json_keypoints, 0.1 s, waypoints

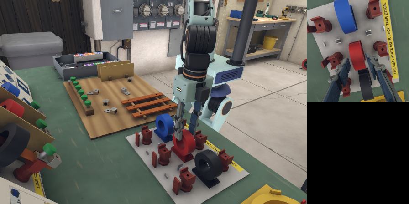R 424 354 103, 0 0 -100, -100 3 0, 44. Base. Camera 816 727 491, -50 -72 -48, -83 55 5
{"arm": {"points": [423.8, 354.3, 222.6, 455.5, 353.2, 102.5, 391.6, 355.3, 102.7]}, "base": [0.0, 0.0, 0.000]}

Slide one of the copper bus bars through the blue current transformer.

{"arm": {"points": [419.3, 345.2, 261.9, 451.3, 344.1, 141.9, 387.4, 346.2, 141.9]}, "base": [0.1, 0.4, 0.000]}
